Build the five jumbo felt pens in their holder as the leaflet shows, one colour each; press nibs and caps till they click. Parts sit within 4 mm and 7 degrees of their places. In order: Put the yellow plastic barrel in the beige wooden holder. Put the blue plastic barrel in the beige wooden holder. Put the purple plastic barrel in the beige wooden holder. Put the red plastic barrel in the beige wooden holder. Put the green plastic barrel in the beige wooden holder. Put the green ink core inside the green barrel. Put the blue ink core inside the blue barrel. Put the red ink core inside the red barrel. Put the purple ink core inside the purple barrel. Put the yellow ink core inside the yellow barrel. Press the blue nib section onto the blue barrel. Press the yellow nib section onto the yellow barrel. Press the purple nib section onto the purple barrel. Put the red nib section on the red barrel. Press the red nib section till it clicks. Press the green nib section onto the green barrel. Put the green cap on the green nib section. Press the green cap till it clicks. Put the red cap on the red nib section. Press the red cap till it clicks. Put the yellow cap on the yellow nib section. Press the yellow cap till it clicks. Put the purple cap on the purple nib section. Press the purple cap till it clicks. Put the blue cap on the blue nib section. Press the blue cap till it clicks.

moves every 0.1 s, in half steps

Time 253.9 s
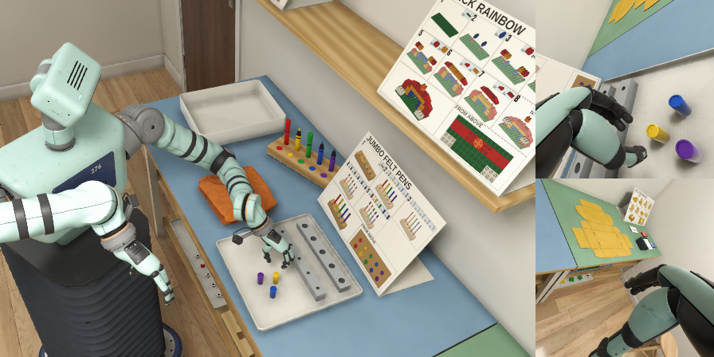C543 R453718407500600500581500442081t513490603i518589604m503590605e365670392 L521801490500600500405500533032t512483604i518438606m503439605e477774566

L497518481
hold
L497498499
hold
L498498501
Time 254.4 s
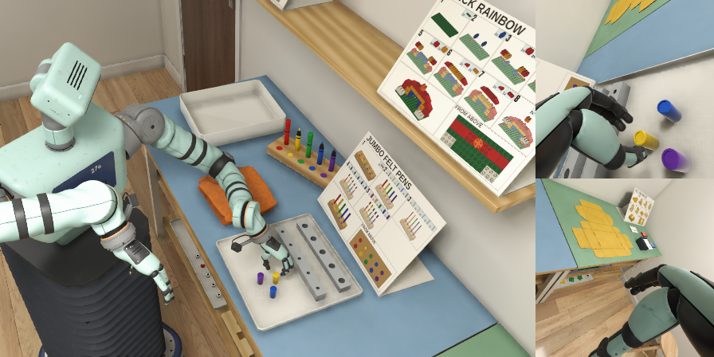C543 R453718407500600500581500442081t513490603i518589604m503590605e364670392 L521804486500600500406500533032t512483604i518438606m503439605e476776564

L499504503
L499514503
L499520503
L499522503
L499518503
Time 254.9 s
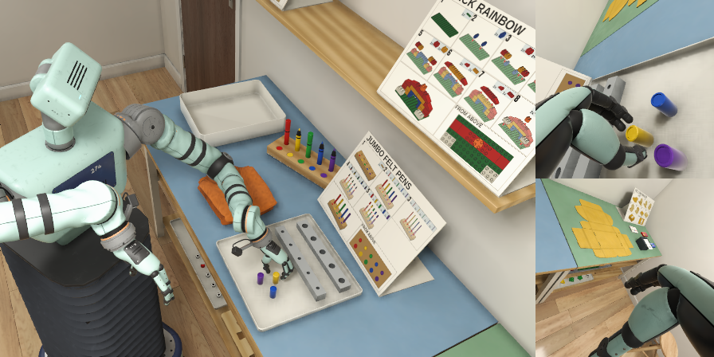C543 R453718407500600500581500442081t513490603i518589604m503590605e364670392 L521809487500600500406500533032t512483604i518438606m503439605e475777565

hold
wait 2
Lt500496501i500503501m500503501
Li501503501
Lt500495501m500503501
Lt501493500i500503500m500503501
